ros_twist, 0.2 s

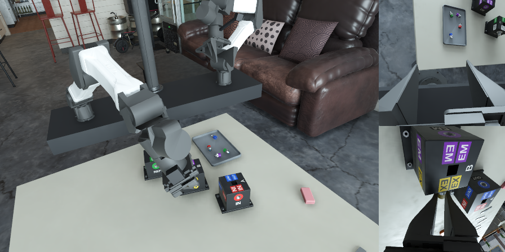R 562 -58 56, 27 38 -88, 14 89 43, 11. L 217 218 215, 57 -29 -77, 9 -91 40, 75. Camera 982 -200 522, -79 27 -55, 37 92 -8

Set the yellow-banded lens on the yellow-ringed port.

right_twist: {linear: {x: -0.003, y: 0.003, z: 0.019}, angular: {x: 0.03, y: 0.06, z: 0.02}}
right_gripper: {position: 0.001}
left_twist: {linear: {x: 0.000, y: 0.000, z: 0.000}, angular: {x: 0.00, y: 0.00, z: 0.00}}
left_gripper: {position: 0.075}
